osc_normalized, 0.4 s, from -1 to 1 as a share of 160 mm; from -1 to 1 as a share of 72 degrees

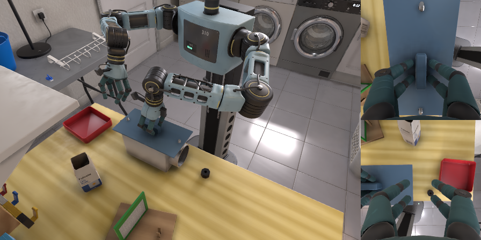R 539 -59 224, 33 9 -94, 26 -97 0, 41, tips 19 -29 131, 19 28 131, -19 29 131, -19 -29 131. L 499 108 152, 4 -16 -99, -97 -26 0, 28, tips 19 22 131, 19 -22 131, -19 -22 131, -19 22 131. Base. Camera 840 606 756, -51 -51 -69, -71 71 -1

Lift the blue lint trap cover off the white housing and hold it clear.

[0.000, 0.000, 0.000, 0.000, 0.000, 0.000, 0.26, 0.000, 0.000, 0.000, 0.000, 0.000, 0.000, 0.000, 0.000, 0.000, 0.000, 0.000, 0.000, 0.000, 0.000, 0.000, 0.000, 0.000, 0.000, 0.69, 0.000, -0.037, -0.001, 0.000, 0.035, -0.001, 0.000, 0.036, 0.000, 0.000, -0.033, 0.000, 0.000, 0.000, 0.000]
